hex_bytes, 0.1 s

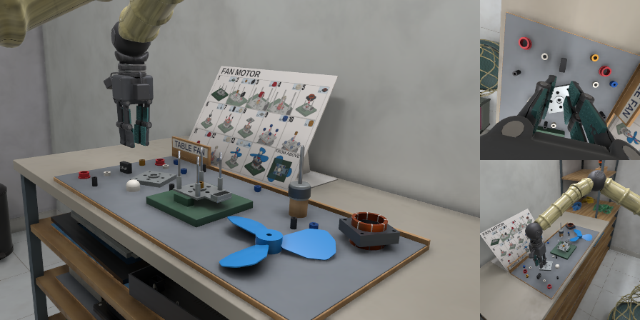R -245 220 1011, 0 100 -1, 74 0 68, 25. Camera 326, 1 26 97, 100 -3 0

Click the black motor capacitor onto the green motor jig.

88E80986D80780A78BC6E
